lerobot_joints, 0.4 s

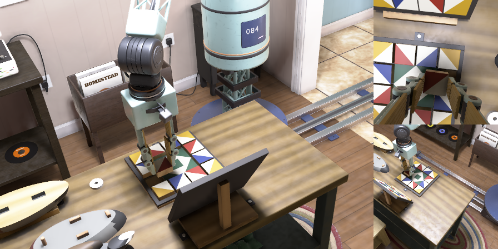R joints 48 57 76 0 48 -46, 656 -699 81, -1 2 -100, -4 -100 -2, 47. Torso joints 146. Camera 1565 -1041 944, -71 34 -61, 49 87 -9
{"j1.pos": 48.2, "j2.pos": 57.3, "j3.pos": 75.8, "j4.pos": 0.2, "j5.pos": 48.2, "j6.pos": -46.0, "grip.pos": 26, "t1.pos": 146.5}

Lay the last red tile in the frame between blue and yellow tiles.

{"j1.pos": 49.2, "j2.pos": 58.9, "j3.pos": 73.7, "j4.pos": -0.4, "j5.pos": 47.7, "j6.pos": -48.3, "grip.pos": 23, "t1.pos": 146.5}
